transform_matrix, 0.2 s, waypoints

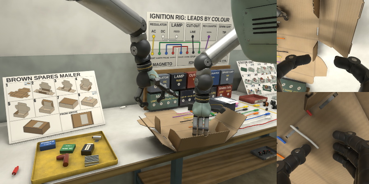R 430 -73 19, 0 0 -100, -77 64 0, 39, tips 0 -31 144, 23 26 145, 0 26 145, -23 25 145. L 477 143 166, -2 -23 -97, 9 97 -23, 37, tips 0 27 129, 23 -102 130, 0 -27 131, -23 -101 131. Base. Camera -200 496 416, 89 -38 -25, -39 -92 -1
right matrix: -0.639 -0.769 0.001 0.430 -0.769 0.639 -0.002 -0.073 0.001 -0.002 -1.000 0.019; gripper: 0.039; thumb: 0.000 -0.031 0.144; index: 0.023 0.026 0.145; middle: 0.000 0.026 0.145; ring: -0.023 0.025 0.145
left matrix: -0.996 0.091 -0.016 0.477 0.092 0.969 -0.230 0.143 -0.005 -0.231 -0.973 0.166; gripper: 0.037; thumb: 0.000 0.027 0.129; index: 0.023 -0.102 0.130; middle: 0.000 -0.027 0.131; ring: -0.023 -0.101 0.131
base: 0.000 0.000 0.000

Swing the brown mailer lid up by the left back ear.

right matrix: -0.643 -0.765 -0.004 0.428 -0.765 0.643 -0.004 -0.074 0.006 0.001 -1.000 0.004; gripper: 0.043; thumb: 0.000 -0.031 0.145; index: 0.023 0.030 0.147; middle: 0.000 0.030 0.147; ring: -0.023 0.029 0.147
left matrix: -0.996 0.090 -0.017 0.516 0.091 0.993 -0.075 0.125 0.010 -0.076 -0.997 0.156; gripper: 0.036; middle: 0.000 -0.024 0.130; ring: -0.023 -0.103 0.129
